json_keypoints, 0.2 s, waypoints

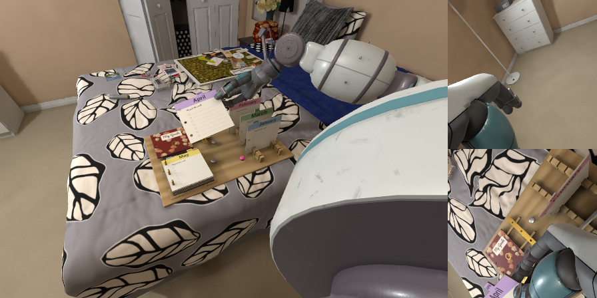R 511 -580 947, 61 76 -23, 19 -42 -89, 0, tips 21 49 152, 33 67 155, 8 67 154. L 788 338 1074, 0 0 -100, -100 0 0, 119, tips 22 14 152, 30 -130 154, 6 -130 154. Base. Head -60 45. Camera 202 -70 1297, 35 -61 -71, -87 -50 0
{"right": {"points": [437.4, -671.0, 974.2, 508.8, -575.8, 956.0, 512.6, -584.1, 938.2], "thumb": [21.3, 49.2, 152.5], "index": [33.2, 67.1, 154.5], "middle": [8.1, 67.3, 153.7]}, "left": {"points": [788.1, 338.2, 1194.2, 718.6, 338.2, 1074.2, 857.6, 338.2, 1074.2], "thumb": [21.5, 13.7, 151.9], "index": [29.9, -129.6, 153.6], "middle": [5.8, -130.1, 154.5]}, "base": [0.0, 0.0, 0.000], "head": [-1.048, 0.784]}

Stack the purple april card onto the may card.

{"right": {"points": [452.2, -630.1, 935.3, 521.2, -533.7, 914.0, 521.4, -540.1, 895.0], "thumb": [23.5, 66.3, 145.9], "index": [31.5, 58.4, 151.3], "middle": [8.1, 60.0, 150.2]}, "left": {"points": [788.4, 338.3, 1194.2, 719.0, 338.3, 1074.2, 858.0, 338.3, 1074.2]}, "base": [-0.1, 0.0, 0.000], "head": [-1.046, 0.785]}
